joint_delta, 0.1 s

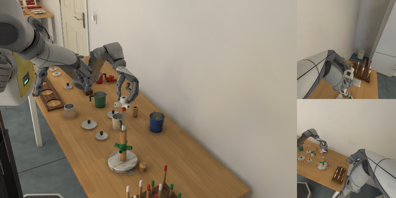R joints 66 133 -41 113 150 -74 -8, 363 -464 689, -11 24 -96, 90 43 0, 104, tips 9 -10 133, 25 112 135, 7 113 135, -11 113 131. L joints 32 18 -26 130 43 -89 57, 532 -18 382, -20 -57 -80, -94 34 0, 25, tips 15 -28 134, 26 -69 135, 7 -70 136, -11 -47 60. Torso joints 900. Base. Camera 519 -1132 1059, 9 85 -52, 100 -7 6

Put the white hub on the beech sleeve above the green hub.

R500499503498500498502500 L494497501498496501493485t501477493i498512496m499510496r500501500 T498 B500500500
